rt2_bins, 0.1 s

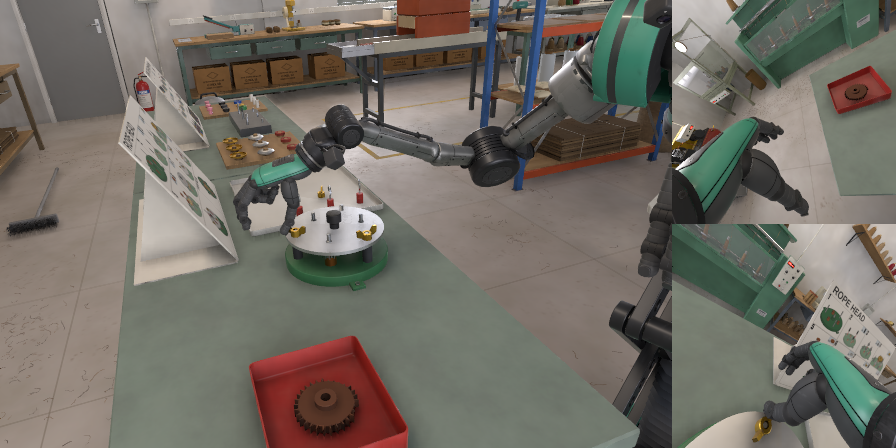R 534 -586 94, 22 -15 -96, 79 -55 26, 51, tips 20 13 125, 24 79 125, 6 79 126, -10 40 66, -22 39 60. L 461 1 263, 0 0 -100, -100 0 0, 96, tips 15 12 123, 21 -106 124, 4 -106 125, -13 -107 122, -28 -104 102. Camera 891 87 468, -54 -71 -46, -77 63 -6

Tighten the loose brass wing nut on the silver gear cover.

0 121 129 128 128 128 128 129 127 129 128 128 128 128 128 128 128 128 128 128 128 128 128 128 128 128 128 128 128 0 128 128 128 128 128 128 128 128 128 128 128 128 128 128 128
